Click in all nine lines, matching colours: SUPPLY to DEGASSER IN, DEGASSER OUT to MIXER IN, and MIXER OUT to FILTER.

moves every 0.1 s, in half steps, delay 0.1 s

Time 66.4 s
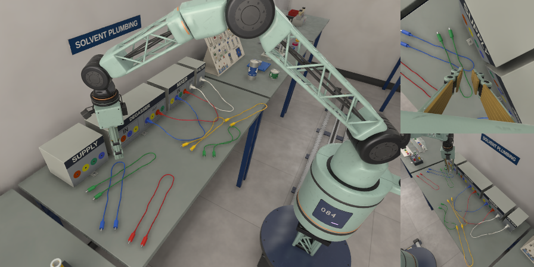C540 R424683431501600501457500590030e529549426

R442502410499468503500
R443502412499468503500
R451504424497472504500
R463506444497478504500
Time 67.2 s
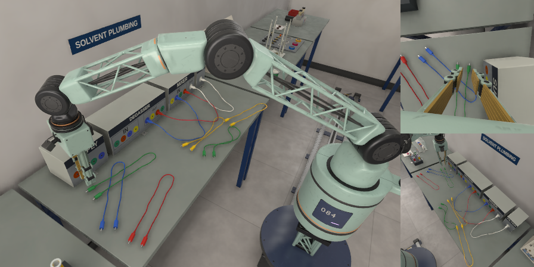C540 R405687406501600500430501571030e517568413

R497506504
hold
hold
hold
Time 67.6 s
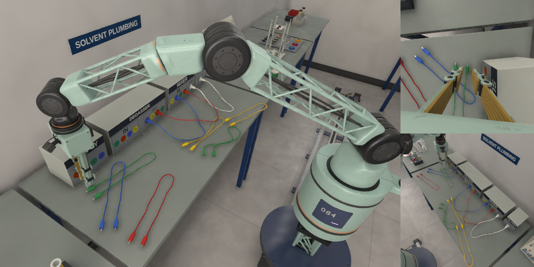C540 R405688406500600500430500571030e517568414

hold
hold
R501510502
R504520505
R508536507
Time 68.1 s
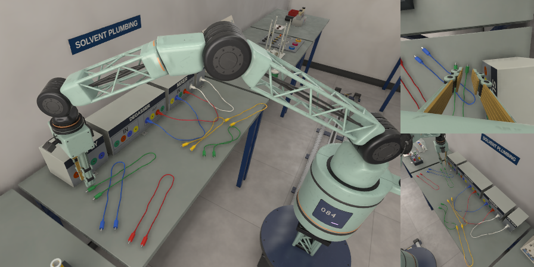C540 R405689406500600500430500571030e517568414

R511544508
R506548508
R504540505
R501526502
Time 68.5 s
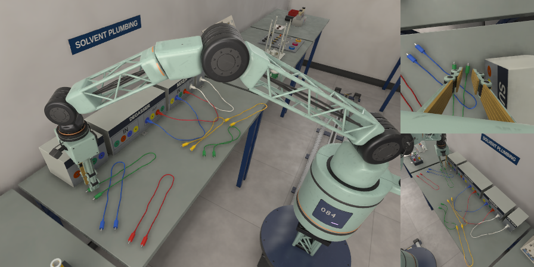C540 R407699408500600500430500571030e516570415

R501514502
hold
hold
hold
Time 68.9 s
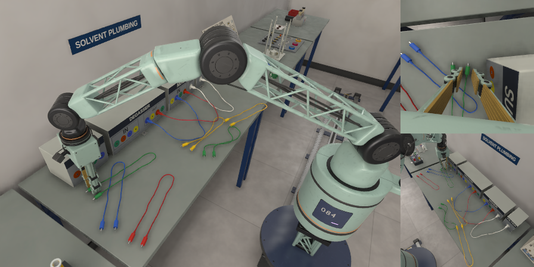C540 R407701408500600500430500571030e515571415

R500500500500500500470
hold
hold
hold
hold
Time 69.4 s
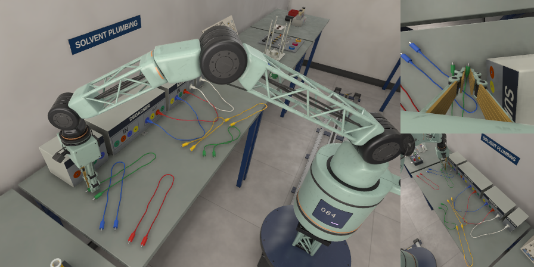C540 R407701408500600500430500571012e515571415

hold
hold
hold
R501494497
R501484497
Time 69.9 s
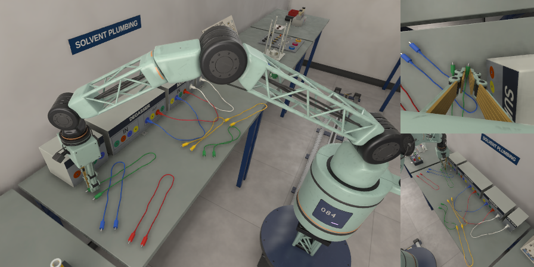C540 R407701408500600500430500571012e516571415

R504464498
R505448497500502500500
R510438498500506500500
R512438501499514498500
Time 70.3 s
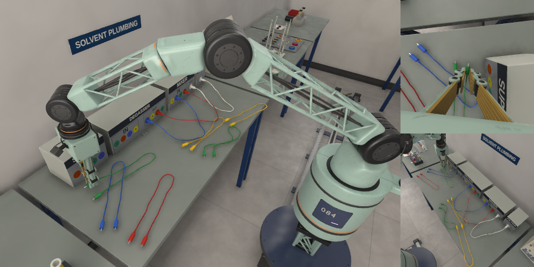C540 R408691408499600500431499573012e519564415

R513452509499530498500
R513470518499546498500
R515488522499556498500
R516496525499562498500
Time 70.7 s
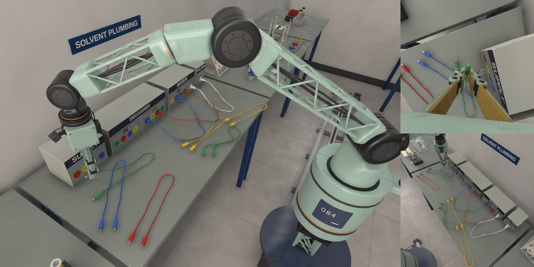C540 R411683411500600500458500591012e523559417

R516500525501564497500
R515500526502564499500
R515502526502564499500
R516500525500564500500
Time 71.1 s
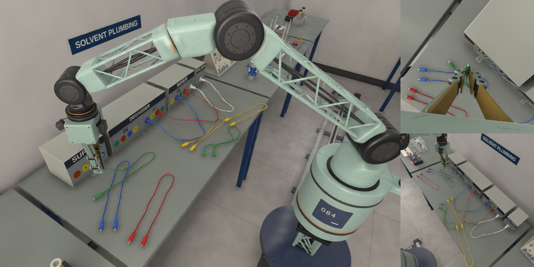C540 R415683417500600500507500600012e525555420

R515498524500562500500
R513500523499556498500
R501508522501542497500
R489522523501528497500
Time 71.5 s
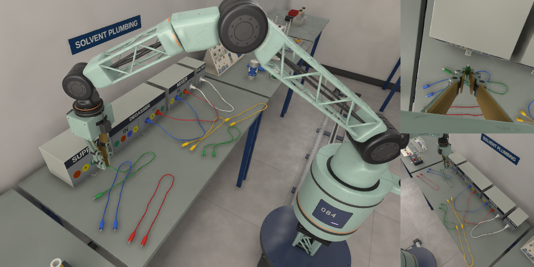C540 R417684422500600500547500588012e526554423

R478530519500514500500
R474532519
R480524514501500502500
R488512508
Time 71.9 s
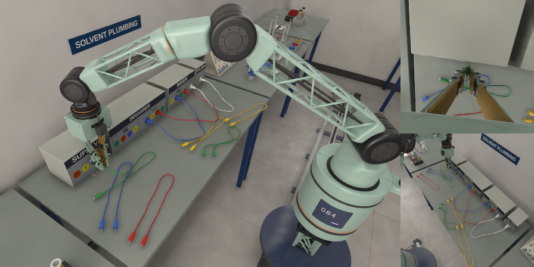C540 R412690426501600500552500585012e521561425

R495504503
hold
hold
hold
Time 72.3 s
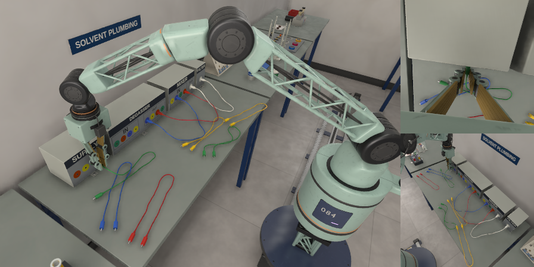C540 R411691426500600500552500585012e521561425

R495498503
R491498504
R490500507
R488500508
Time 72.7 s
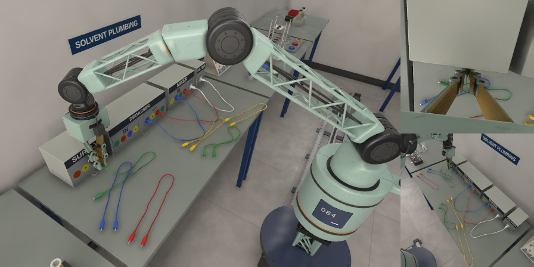C540 R410690427501600500552500585012e520563425

R486500509
R485500509
R483500510
R481500511
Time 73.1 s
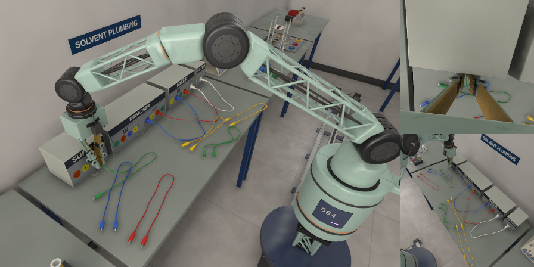C540 R408690428502600500552499585012e518567426

R483500510
hold
hold
R495498503
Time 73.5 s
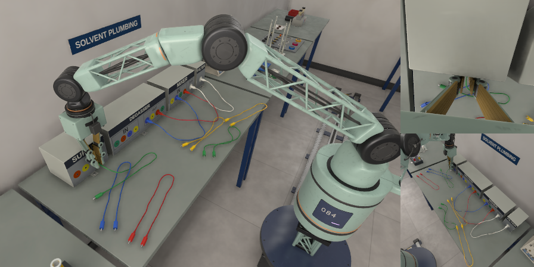C540 R407690429502600499552500585012e517567427

R501498497
hold
R502498499
hold
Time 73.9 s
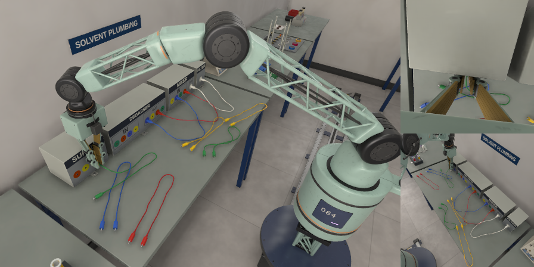C540 R407691429500600500552500585012e518565426

hold
R503498501500502500518
hold
R502498499500500500500
hold
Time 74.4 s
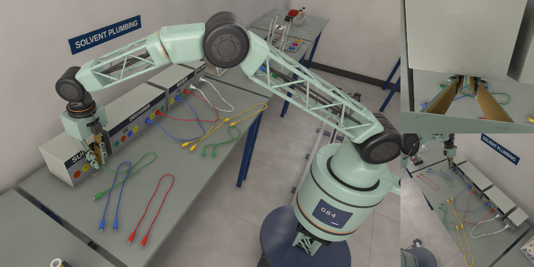C540 R408690429500600500553500585029e518565426

hold
hold
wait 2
R504498498
R510492493
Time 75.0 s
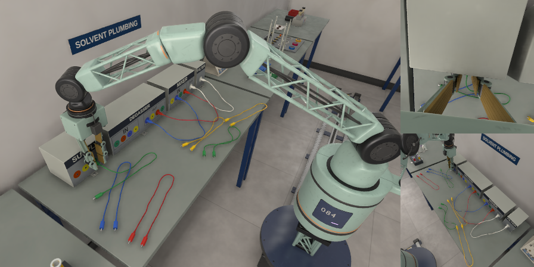C540 R408690428500600500552500585030e519565426

R525480484
R539472475500498500500
R538470469500488500500
R532478465502478499500
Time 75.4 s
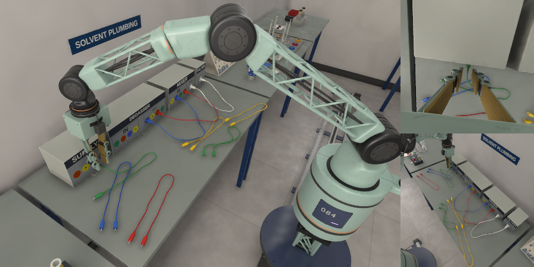C540 R414686424499600500551500586030e524555423

R520490462501462497500
R505498460499446498500
R495508460499438498500
R492510460499436498500
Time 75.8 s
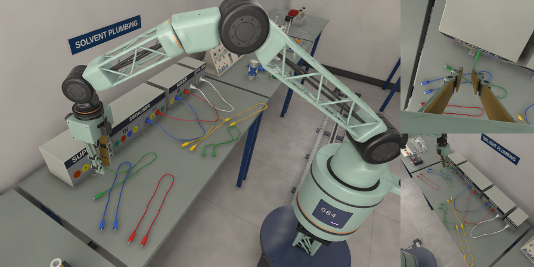C540 R417684416499600500520500598030e526553419

R493510457500434500500
R493508457500434500500
R491506458500434500500
R492510460500434500500
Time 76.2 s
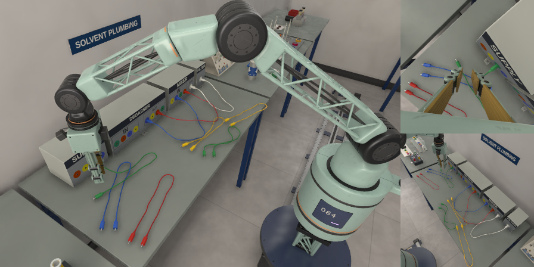C540 R415686406500600500469500595030e524557413

R495510465498442501500
R495504471498454501500
R496502482498470501500
R499502489500486500500
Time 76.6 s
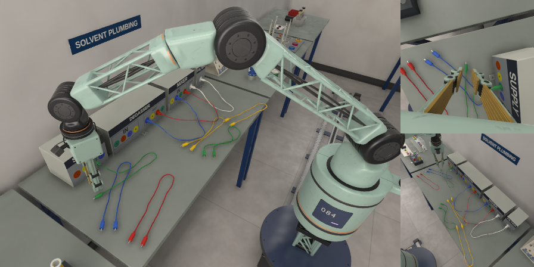C540 R414688399500600500434500575030e523559410

R501500497500496500500
hold
hold
R501508502
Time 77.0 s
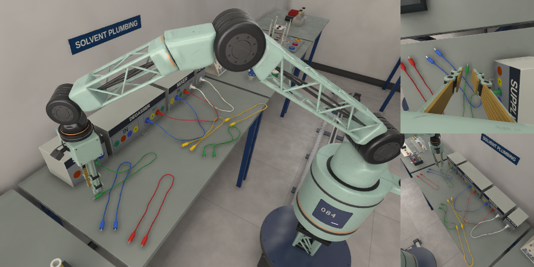C540 R414688399500600500431500572030e523559409

R504520505
R508536507
R511544508498498501500
R509546505
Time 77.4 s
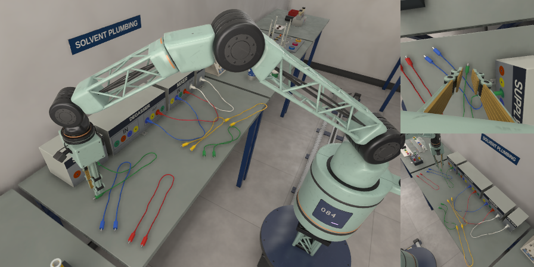C540 R415693400500600500431500572030e522560410

R504540503
R501528502
R501516502
hold
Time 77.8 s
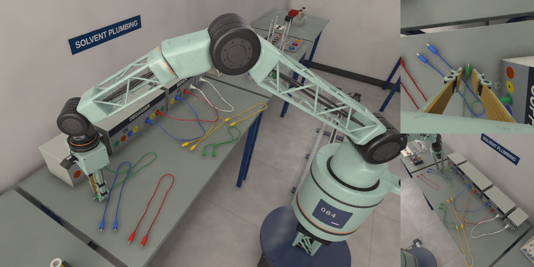C540 R416701400500600499431501572030e521562410

hold
R500502500500500500470
hold
hold
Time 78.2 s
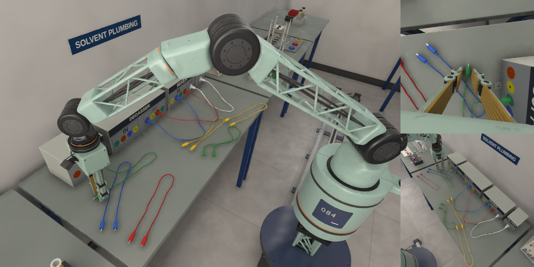C540 R416701400500600499431501572030e521562411

hold
hold
hold
hold
